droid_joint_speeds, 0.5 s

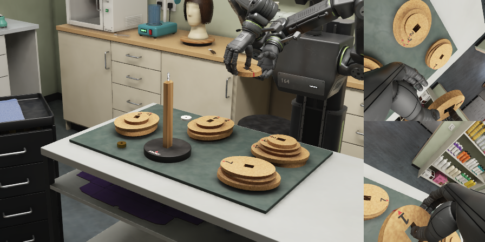R joints 138 0 -128 63 116 -74 70, 595 -6 1179, -5 2 -100, 94 -34 -6, 30, tips 13 17 104, 17 60 105, 3 60 106, -11 56 102, -23 55 92. L joints 147 11 -115 121 -102 71 108, 484 4 1170, 100 0 5, -5 -8 100, 44, tips 12 -11 105, 18 -67 105, 3 -67 105, -10 -68 102, -23 -69 92. Torso joints 673. Base. Camera 1923 733 1591, -76 -54 -36, -59 81 2

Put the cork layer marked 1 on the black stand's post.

[0.00, 0.00, 0.00, 0.00, 0.00, 0.00, 0.00, 0.81, 0.000, 0.000, 0.000, 0.000, 0.000, 0.000, 0.000, 0.000, 0.000, 0.000, 0.000, 0.000, 0.000, 0.000, 0.000, -0.11, 0.01, -0.05, -0.25, -0.01, -0.08, -0.23, 0.68, 0.000, -0.009, 0.000, 0.000, 0.009, 0.000, 0.000, 0.012, 0.000, 0.000, 0.011, 0.000, 0.000, 0.012, 0.000, 0.000, 0.000, 0.000, 0.000]
